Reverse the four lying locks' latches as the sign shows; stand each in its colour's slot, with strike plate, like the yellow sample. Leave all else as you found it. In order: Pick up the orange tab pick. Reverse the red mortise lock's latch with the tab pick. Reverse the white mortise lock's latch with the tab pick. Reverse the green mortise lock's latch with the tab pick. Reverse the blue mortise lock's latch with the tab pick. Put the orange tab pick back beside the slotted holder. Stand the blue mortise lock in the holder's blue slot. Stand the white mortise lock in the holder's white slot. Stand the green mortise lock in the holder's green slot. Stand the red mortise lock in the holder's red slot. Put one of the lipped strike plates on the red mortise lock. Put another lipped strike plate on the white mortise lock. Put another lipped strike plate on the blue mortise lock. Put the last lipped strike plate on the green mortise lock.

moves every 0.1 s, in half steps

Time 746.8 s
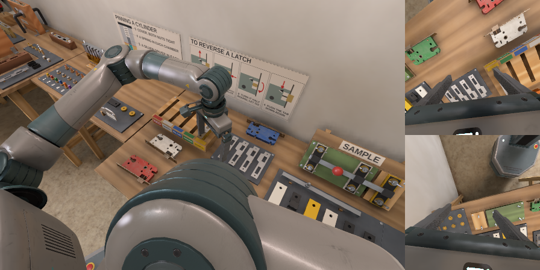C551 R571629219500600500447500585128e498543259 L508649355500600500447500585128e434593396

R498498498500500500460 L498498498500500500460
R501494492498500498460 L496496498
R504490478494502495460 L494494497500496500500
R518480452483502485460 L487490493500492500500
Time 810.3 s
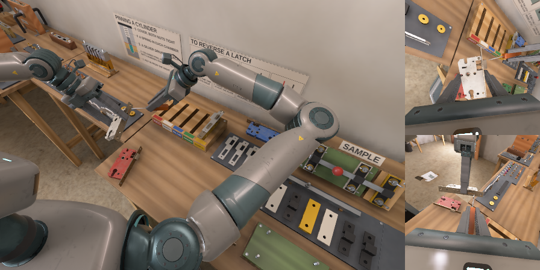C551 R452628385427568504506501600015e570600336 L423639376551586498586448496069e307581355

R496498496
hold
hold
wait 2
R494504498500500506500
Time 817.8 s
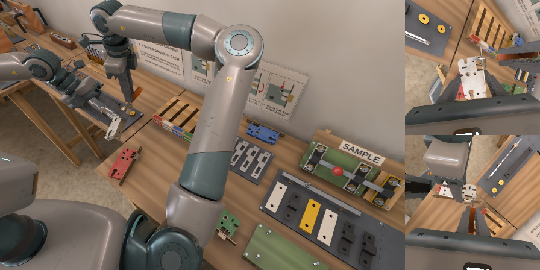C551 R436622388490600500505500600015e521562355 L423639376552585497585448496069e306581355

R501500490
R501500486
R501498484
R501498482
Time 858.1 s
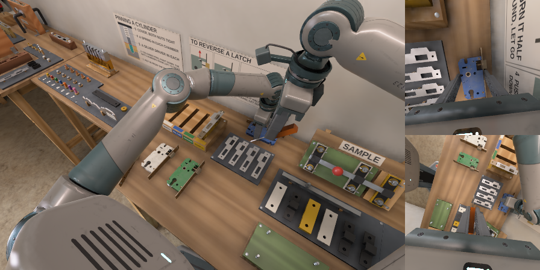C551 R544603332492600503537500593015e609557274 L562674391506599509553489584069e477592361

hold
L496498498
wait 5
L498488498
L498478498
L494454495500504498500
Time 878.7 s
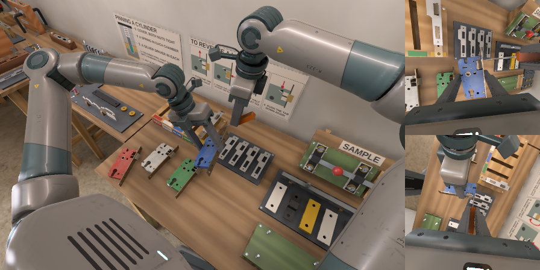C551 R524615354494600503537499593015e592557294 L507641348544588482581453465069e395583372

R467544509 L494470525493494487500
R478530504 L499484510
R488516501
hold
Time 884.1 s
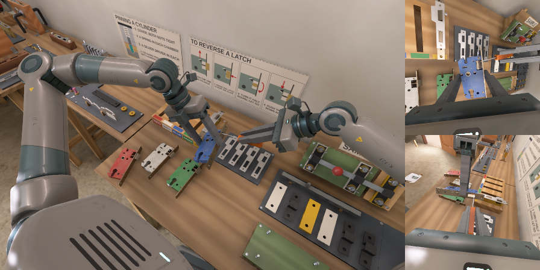C551 R531632351430565529538499593015e631602266 L506638351548586481580449468069e390585371

R486506505502500504500
R488508505505500512500
R488510503508500519500
R490514501512500529500
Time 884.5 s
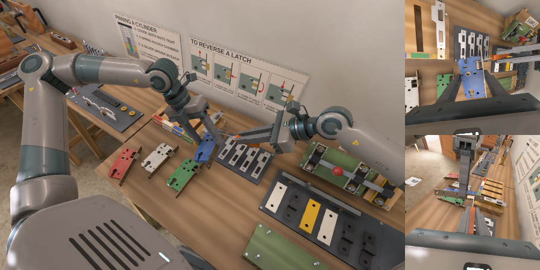C551 R529633352426559530538500593015e631604266 L506638351547586481580449468069e390585371

R492516499515500535500 L500496498500500498500
R492514497515500533500
R491508493510500529500
R489502489508500519500
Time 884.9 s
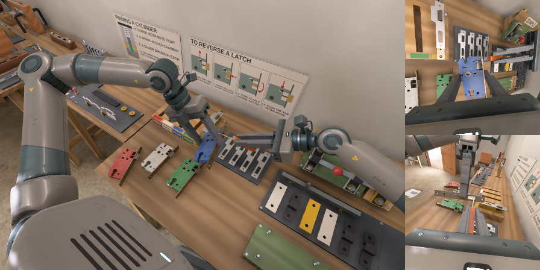C551 R528636352417543534538500593015e634616262 L507638351548586481580449468069e390586371

R489498483
R486496477
R488494475500500500500
R488492475498500494500
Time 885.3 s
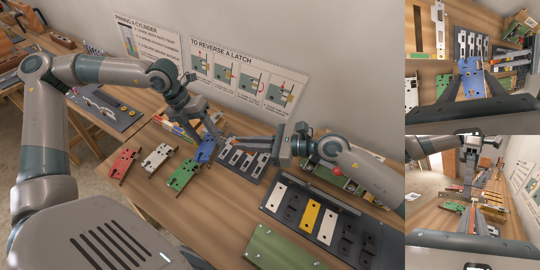C551 R527635349415540535538500593015e635618259 L507638351548586481579449468069e390586371

R492490477495498488500
R497486482490500475500
R501480488485500463500
R501476492482498455500e474392548 L498496500500498500500
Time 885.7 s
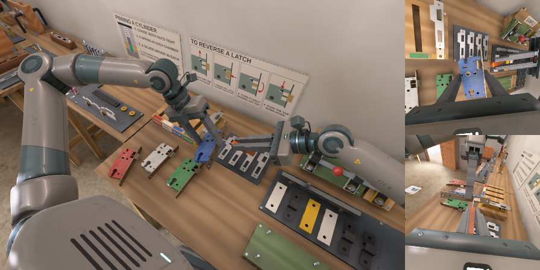C551 R526634347421551533539500592015e634611260 L507638350548586481579448467069e390586371

R500472494480498451500e465388559
R500472496480498449500e453384566
R498470496480498449500
R496470498480498449500
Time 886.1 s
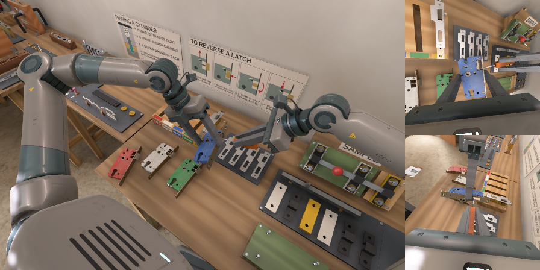C551 R527630347437573527538499592015e628593269 L506638350548586481579449468069e390586371

R494472498480498451500
R492478499485498463500
R496488498
R504500496500498506500
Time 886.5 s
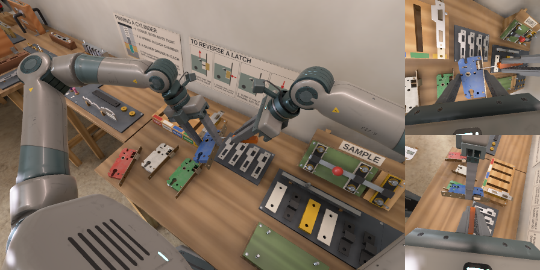C551 R526626348455587520538499593015e619579278 L506638350548586481579448468069e390586371

R513510493508500525500
R523508490510500525500
R531502487
R533492485
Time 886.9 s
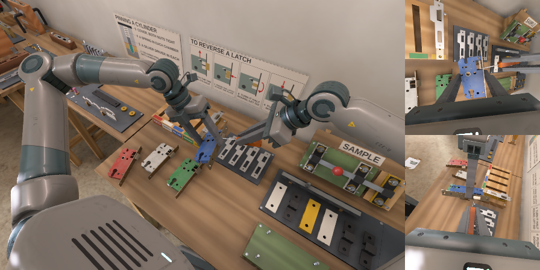C551 R529628346444580523538499593015e625587272 L507638350548586481580449468069e390586371

R531486487498500496500
R521482492495500490500
R510476499493500485500
R500468506490500477500
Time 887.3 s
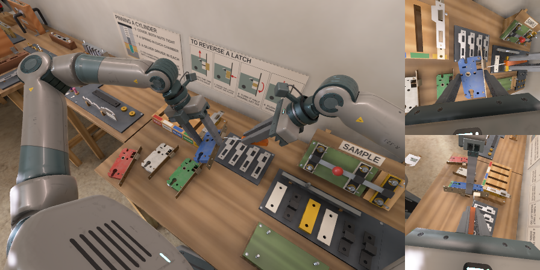C551 R533625346448583521538500593015e626586270 L507638350548586481580449468069e390585371

R493460511488500471500e446426551
R487458515487500463500
R482460520485500461500
R476466522484500457500
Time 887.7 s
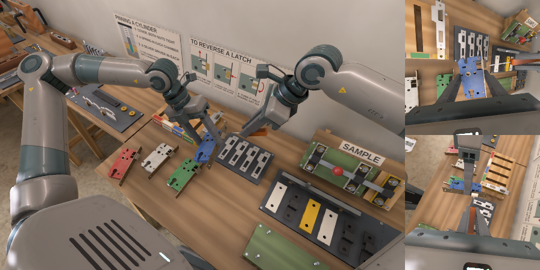C551 R531619348465593514537500593015e616574279 L506638351548586481580449468069e390585371

R472470524484500457500
R468476527485500459500
R468482529487500461500
R468498529490500471500
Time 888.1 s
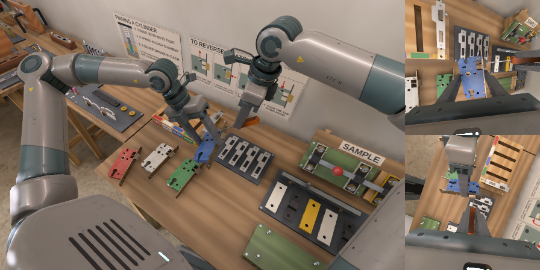C551 R527616352484598506537500593015e600562291 L506638351548586481580449468069e390585371

R470514529
R478524524497500492500
R483524517
R491516511
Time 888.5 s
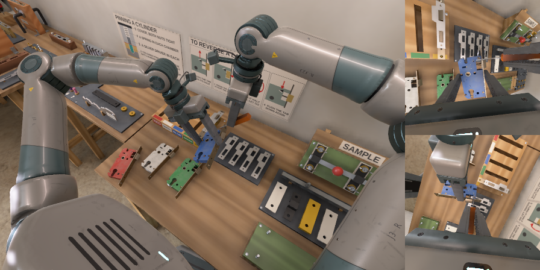C551 R523619357492600503537500593015e591560298 L506638351548586481580449468069e390585371

hold
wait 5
R502496496
hold
hold
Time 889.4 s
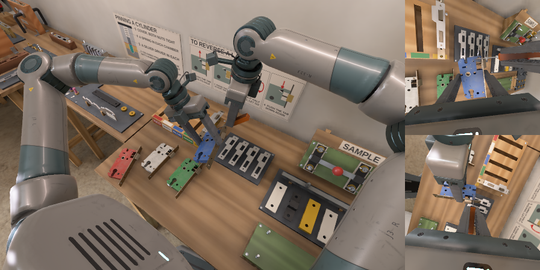C551 R522620358491600504537500593015e591561299 L506638351548586481580449468069e390585371

R502504496500502498500
R502510496e496498502
R502512496
R502508496500500498500
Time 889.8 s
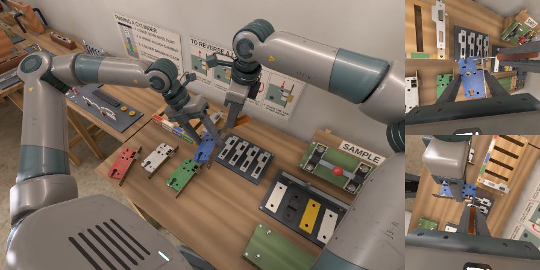C551 R523621357492600503538500593015e591560298 L506638351548586481580449468069e390585371

R500504494
R499500490
R497500486
R497498484
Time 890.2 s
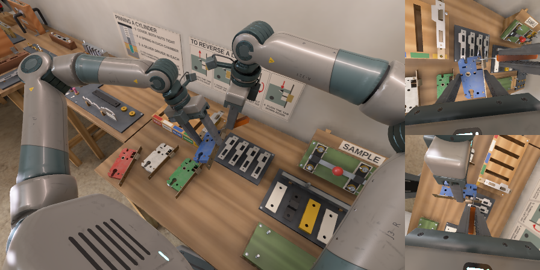C551 R522622357493600504538499592015e591560298 L506639350548586481580449468069e390585371

R495500482
R495498482
R494500480
R494500480
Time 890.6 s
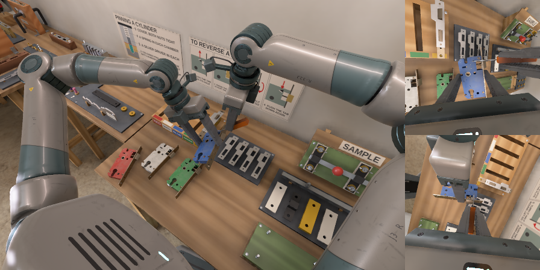C551 R522622355494600506539497592015e591559297 L506638350547586480580449468069e390585371

R492500479
R492498479
hold
hold
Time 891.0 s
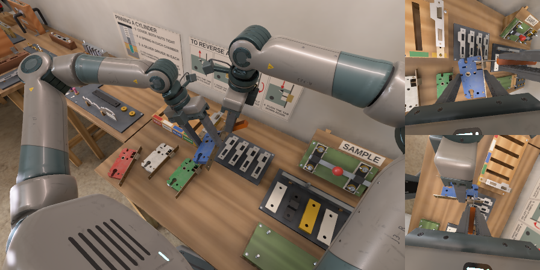C551 R521622354494600507540496592015e591558296 L506638349547586480580449468069e390586371

R498498494
R502498504
R505498512
R505496514
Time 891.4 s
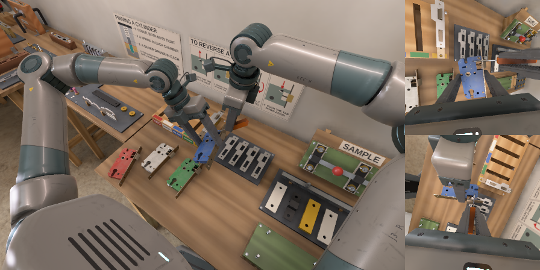C551 R522621355493600505539498592015e591559297 L506638350548586481580449468069e390585371

R505490514
R503484514
R501484510
hold
